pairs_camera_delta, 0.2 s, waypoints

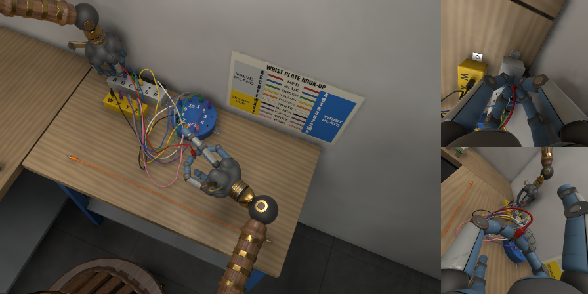R -87 22 1168, -72 -53 44, 68 -64 36, 7, tips 0 -13 162, 116 -1 177, 0 13 161, -115 0 177. L -394 -291 1433, 8 39 92, -66 -66 35, 7, tips 0 12 178, 14 1 179, 0 -15 179, -13 1 179. Base. Camera 1243, 5 -45 -89

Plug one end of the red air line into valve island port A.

R: position x=+0 y=+0 z=+0 grip=-7 thumb thumb_x=+0 thumb_y=+9 thumb_z=-6 index index_x=+0 index_y=+0 index_z=+0 middle middle_x=+0 middle_y=-13 middle_z=-9 ring ring_x=+0 ring_y=+0 ring_z=+0 | L: position x=+0 y=+1 z=+3 rotation rx=+0.0 ry=+0.1 rz=+0.0 grip=-7 thumb thumb_x=+0 thumb_y=-14 thumb_z=-9 index index_x=-23 index_y=-1 index_z=-15 middle middle_x=+0 middle_y=+23 middle_z=-14 ring ring_x=+24 ring_y=+0 ring_z=-15 | base forward=+0 left=+0 turn_left=+0.0
